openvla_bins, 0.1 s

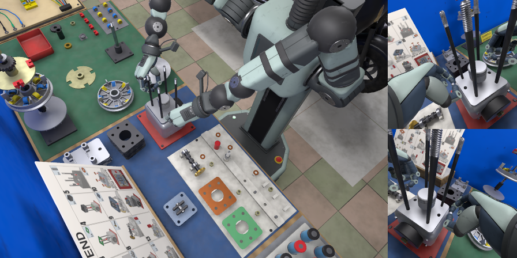R -135 -130 925, 29 76 58, -77 54 -34, 0, tips 14 29 90, 16 46 92, 5 37 57, -8 35 51. L -65 -44 878, -32 5 95, 83 -47 31, 0, tips 15 -29 90, 16 -46 92, 6 -37 56, -8 -35 50. Base. Camera 880, 4 -48 -88

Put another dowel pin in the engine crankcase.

128 128 128 128 128 128 1 128 128 128 128 128 128 128 128 128 128 128 128 128 128 128 128 128 128 0 128 128 128 128 128 128 128 128 128 128 128 128 128 128 128
